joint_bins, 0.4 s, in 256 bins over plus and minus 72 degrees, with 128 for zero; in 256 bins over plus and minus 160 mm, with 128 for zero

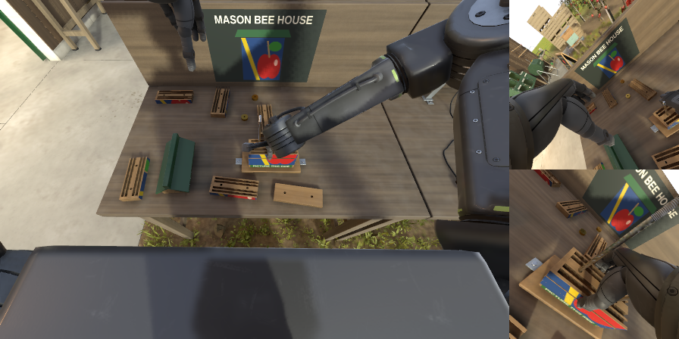R joints 108 18 -131 122 45 -63 120, 456 -40 86, 0 0 -100, 100 3 0, 53, tips 13 5 105, 17 70 105, 4 71 105, -10 70 102, -23 70 91. L joints 145 39 -115 120 96 -71 76, 455 107 381, 0 0 -100, -100 2 0, 73, tips 13 4 105, 18 -82 106, 4 -82 106, -11 -82 102, -23 -82 89. Torso joints 713. Base. Camera 119 1 564, 47 0 -88, 1 -100 0

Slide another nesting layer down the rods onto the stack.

128 128 128 128 128 128 128 188 129 112 129 128 137 128 128 135 128 128 133 128 128 133 128 128 128 128 128 128 128 128 232 128 128 128 128 128 128 128 128 128 128 128 128 128 128 128 128 128 128 128
